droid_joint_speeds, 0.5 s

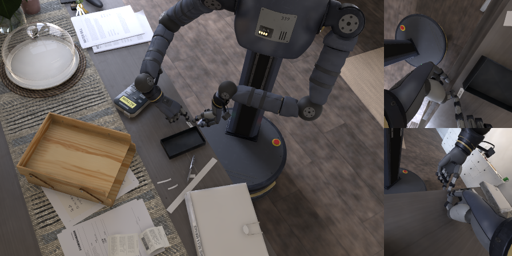R joints -22 34 8 103 -104 82 90, 289 -300 3, 0 7 -100, 9 99 7, 0, tips 33 78 94, 29 110 122, 6 40 64, -10 38 59, -22 37 55. L joints 30 -1 -94 90 -156 72 23, 271 -199 -7, 25 -78 -57, 18 -54 82, 12, tips 15 -28 124, 15 -66 126, 6 -44 74, -10 -40 66, -21 -39 60. Torso joints 759. Camera 1285 -43 1433, -56 -10 -82, -26 96 7

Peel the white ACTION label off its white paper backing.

[-0.09, -0.02, 0.08, 0.10, 0.01, -0.04, 0.08, 1.00, 0.000, 0.000, 0.000, -0.001, 0.000, -0.002, 0.000, 0.000, 0.000, 0.000, 0.000, 0.000, 0.000, 0.000, 0.000, 0.02, 0.05, -0.01, 0.07, 0.02, -0.04, -0.05, 0.98, 0.000, -0.003, -0.001, 0.001, 0.016, -0.004, 0.000, 0.000, -0.002, 0.000, 0.000, -0.002, 0.000, 0.000, 0.000, 0.000]
